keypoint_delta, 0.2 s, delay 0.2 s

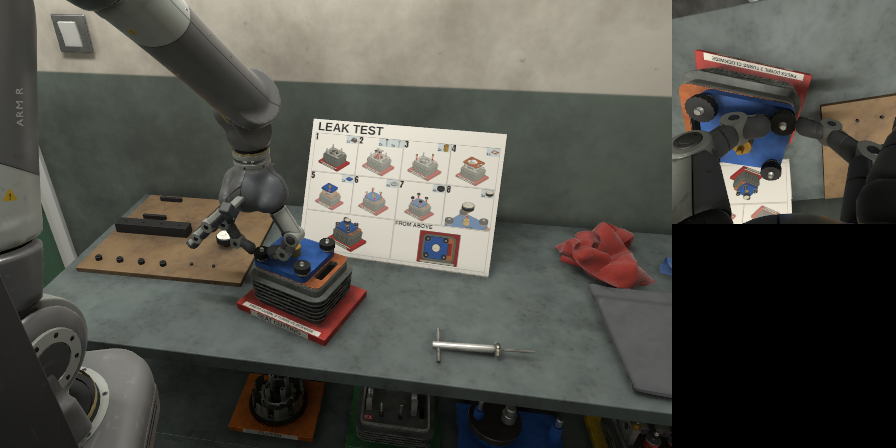R -137 495 720, 0 100 0, -93 0 36, 26, tips 0 -26 158, 30 125 157, 0 23 161, -30 125 157. Base. Camera 622, 0 52 86, 100 0 0

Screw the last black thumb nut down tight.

R500500500477500499523500502t500523486i500493506m500464474r500492507 B500500500
